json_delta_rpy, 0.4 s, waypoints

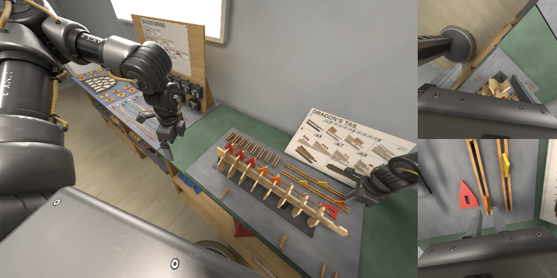R 546 -482 87, 0 0 -100, 94 -34 0, 24. L 401 260 323, 0 0 -100, 99 16 0, 110. Base. Camera 124 27 727, 63 23 -74, 34 -94 0

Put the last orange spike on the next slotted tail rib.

{"right": {"position": {"x": -0.5, "y": 0.2, "z": -34.9}}, "left": {"position": {"x": 0.2, "y": 0.3, "z": -0.2}}}
